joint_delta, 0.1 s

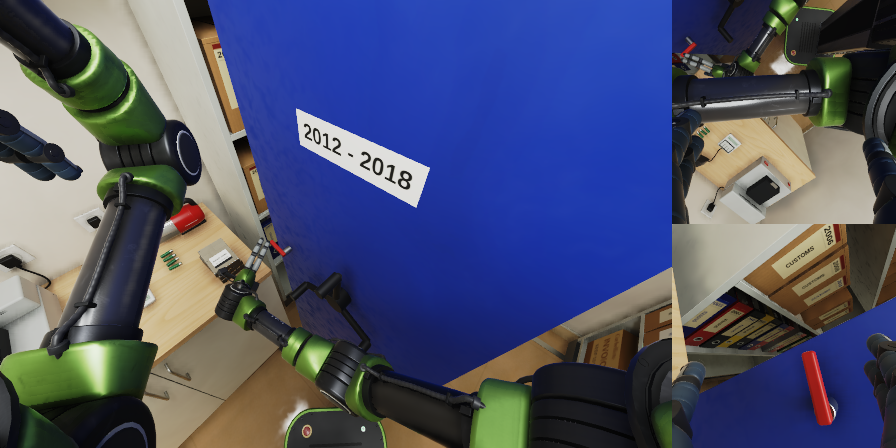R joints -57 32 57 -36 -56 92, 606 259 497, 97 -15 -17, 8 -48 88, 126, tips 0 -75 145, 12 74 146, -12 74 146. L joints 7 92 121 5 107 -4, 231 250 1079, 0 0 -100, -100 0 0, 126, tips 0 75 145, 12 -74 147, -12 -74 147. Torso joints 761. Camera 113 -1 1205, 67 -2 -74, -3 -100 0

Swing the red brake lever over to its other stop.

R456523468474480549500t500500500i500500500m500500500 L500499500500501500500
